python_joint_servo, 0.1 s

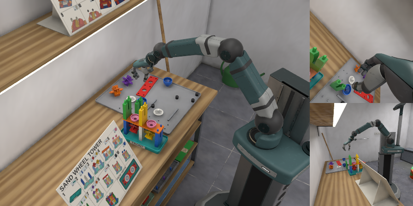R joints 74 36 82 25 -7, 258 -643 292, -7 -3 -100, 37 -93 0, 33, tips 15 23 125, 21 70 125, 4 71 125. Torso joints 674. Base. Camera 1069 475 1332, -48 -58 -66, -79 61 3
arm.servo_j([1.288, 0.621, 1.431, 0.441, -0.117])
arm.gripper.move(0.033)
arm.move_thumb(0.015, 0.023, 0.125)
arm.move_index(0.021, 0.070, 0.125)
arm.move_middle(0.004, 0.071, 0.125)
torso.move(0.674)
base.move(0.000, 0.000, 0.000)

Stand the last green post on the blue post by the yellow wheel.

arm.servo_j([1.288, 0.629, 1.430, 0.435, -0.117])
arm.move_thumb(0.015, 0.022, 0.125)
